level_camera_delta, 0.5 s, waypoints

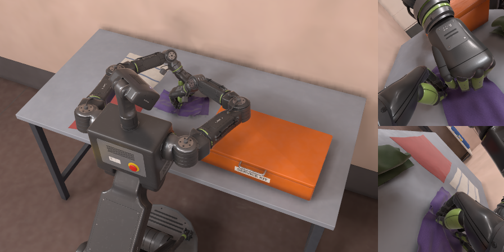R -91 1531 1525, 1 100 5, -91 -1 40, 0, tips 14 40 125, 19 52 126, 4 49 126, -13 48 122, -28 49 109. L -48 1533 1602, -4 99 -14, -91 2 41, 0, tips 16 -38 125, 23 -51 126, 5 -52 124, -13 -47 122, -28 -49 109. Base. Camera 1562, -2 74 67, 100 2 0

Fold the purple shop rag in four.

R500465500t504529487i501485493m500491495r500501500l500500500 L499466500t501473488i497516493m500504498r500500500l500499500 B500500500
